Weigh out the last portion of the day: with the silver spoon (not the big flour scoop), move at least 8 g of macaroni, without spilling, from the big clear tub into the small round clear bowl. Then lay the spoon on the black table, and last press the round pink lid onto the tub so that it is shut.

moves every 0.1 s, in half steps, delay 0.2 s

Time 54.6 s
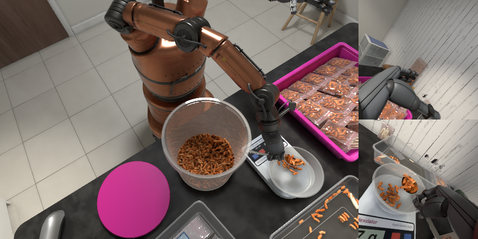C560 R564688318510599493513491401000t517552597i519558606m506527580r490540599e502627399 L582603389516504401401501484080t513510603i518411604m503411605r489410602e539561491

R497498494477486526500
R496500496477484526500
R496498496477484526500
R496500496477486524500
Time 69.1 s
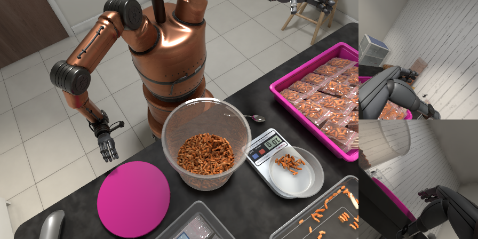C560 R418713329536542417517409462081t513489603i518589604m504589606r489590602e397643375 L582603389516504401401501484080t513510603i518411604m503411605r489410602e539561491

R500502500
hold
hold
hold
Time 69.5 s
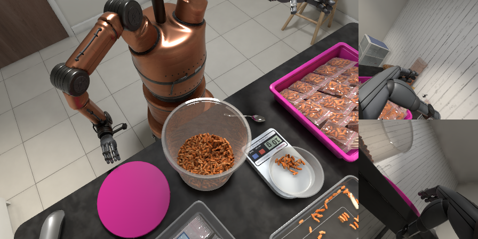C560 R418715329536541416516409462081t513489603i518589604m504589606r489590602e396645375 L582603389516504401401501484080t513510603i518411604m503411605r489410602e539562491

R510502485e498500502
R519506470502502500500e496504504
R522506466e504506498
R522506466e511508495
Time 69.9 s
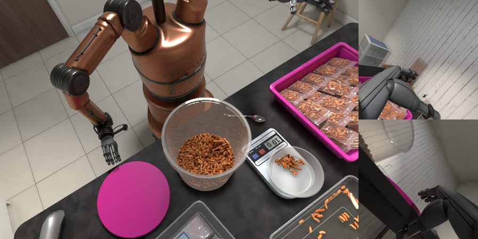C560 R420715324535542416516409461081t513489603i518589604m504589606r489590602e395645376 L582603389516504401401501484080t513510603i518411604m503411605r489410602e539561491

R521508470
R516510478
R509512487
R505512494
